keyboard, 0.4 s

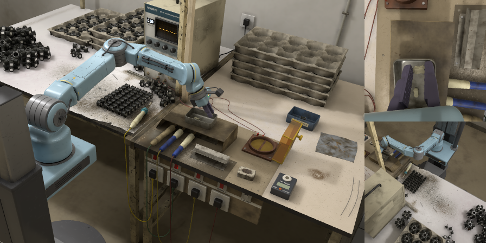R 167 884 1353, 52 84 -14, -26 0 -97, 20. Camera 1023, 3 57 82, 100 -6 0

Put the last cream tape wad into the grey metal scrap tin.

> a29 f4 w27 i1 j1 x20
